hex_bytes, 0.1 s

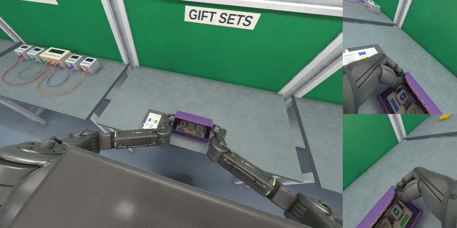R 230 618 314, -29 50 81, 95 25 18, 3, tips 12 29 105, 18 44 106, 3 45 105, -11 41 102, -23 40 92. L 18 619 379, 69 50 53, 70 -25 -67, 2, tips 13 -30 105, 18 -45 106, 4 -45 106, -10 -41 102, -23 -40 92. Base. Head 17 57. Camera 744, 0 84 54, 100 0 0

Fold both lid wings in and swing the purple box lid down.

7AC7FE7F37B6833763FFF8008008008008008008008008008008008008008008007B68057EC85885D88BFFF800800800800800800800800800800800800800800800800800800800800
